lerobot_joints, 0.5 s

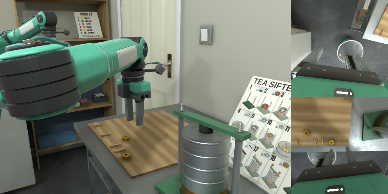R joints 111 72 -104 117 -82 92 38, 489 -381 160, 1 -1 -100, 12 -99 1, 42. L joints 113 69 -83 129 115 -107 64, 390 308 275, 0 0 -100, 0 -100 0, 110. Torso joints 545. Base. Camera 164 -1005 419, 49 83 -26, 86 -51 -2
{"right_j1.pos": 110.8, "right_j2.pos": 71.8, "right_j3.pos": -104.1, "right_j4.pos": 116.7, "right_j5.pos": -82.3, "right_j6.pos": 92.1, "right_j7.pos": 37.6, "right_grip.pos": 38, "left_j1.pos": 112.9, "left_j2.pos": 69.2, "left_j3.pos": -82.6, "left_j4.pos": 129.1, "left_j5.pos": 115.3, "left_j6.pos": -106.6, "left_j7.pos": 64.2, "left_grip.pos": 100, "t1.pos": 545.4, "forward.pos": 0.0, "left.pos": 0.0, "turn_left.pos": 0.0}

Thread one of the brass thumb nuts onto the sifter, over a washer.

{"right_j1.pos": 102.0, "right_j2.pos": 68.9, "right_j3.pos": -106.7, "right_j4.pos": 121.7, "right_j5.pos": -89.8, "right_j6.pos": 82.9, "right_j7.pos": 44.7, "right_grip.pos": 38, "left_j1.pos": 113.0, "left_j2.pos": 69.2, "left_j3.pos": -82.6, "left_j4.pos": 129.2, "left_j5.pos": 115.3, "left_j6.pos": -106.6, "left_j7.pos": 64.3, "left_grip.pos": 100, "t1.pos": 545.4, "forward.pos": 0.0, "left.pos": -0.1, "turn_left.pos": 0.0}
